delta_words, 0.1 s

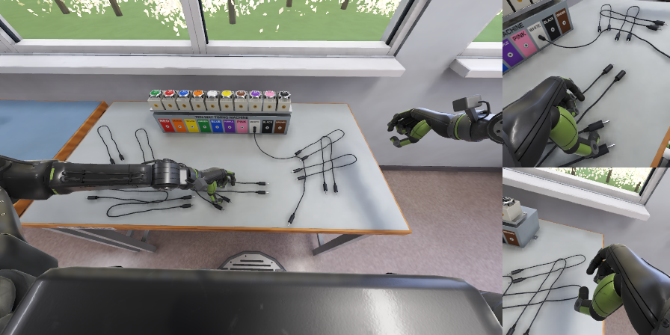R 417 367 366, -40 90 15, 19 -8 98, 13, tips 18 27 106, 17 66 108, 6 44 74, -10 40 66, -22 39 59. L -85 538 261, 35 91 -23, -50 -3 -86, 40, tips 15 -9 116, 15 -84 117, 6 -43 74, -10 -40 67, -21 -39 60. Base. Head 1 56. Camera 559, 0 83 56, 100 0 0

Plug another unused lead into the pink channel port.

R right 0 open 1t500500500i500501500m500500500r500500500l500500499 L right 1 down 5 close 1t500500500i500500500m500500501r500500500l501500500 B500500500
